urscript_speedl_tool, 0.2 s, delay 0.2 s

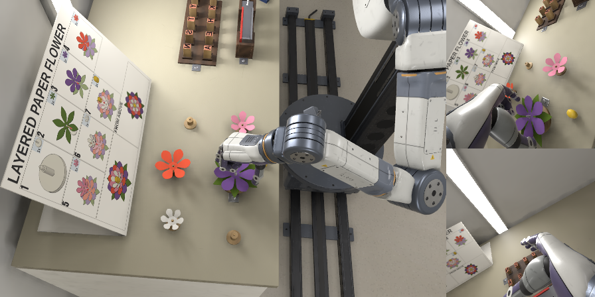R 44 596 832, -41 61 -68, -73 22 64, 96, tips 15 -12 123, 21 106 124, 4 106 125, -13 107 122, -28 104 102. L 60 791 363, -13 97 -21, 83 0 -55, 55, tips 15 1 124, 15 -94 125, 6 -44 74, -10 -40 66, -21 -39 59. Camera 856, 3 89 46, 100 -4 0

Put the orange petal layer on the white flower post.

speedl(in_tool([0.000, 0.000, 0.000, 0.00, 0.00, 0.00]), a=5) # right
rq_move(0) # right
set_thumb([0.000, 0.000, 0.000]) # right
set_index([0.000, 0.000, 0.000]) # right
set_middle([0.000, 0.000, 0.000]) # right
set_ring([0.000, 0.000, 0.000]) # right
set_little([0.000, 0.000, 0.000]) # right
speedl(in_tool([-0.069, -0.159, -0.024, -0.05, -0.14, -0.21]), a=5) # left
rq_move(109) # left
set_thumb([0.000, 0.000, 0.000]) # left
set_index([0.000, 0.000, 0.000]) # left
set_middle([0.000, 0.000, 0.000]) # left
set_ring([0.000, 0.000, 0.000]) # left
set_little([0.000, 0.000, 0.000]) # left
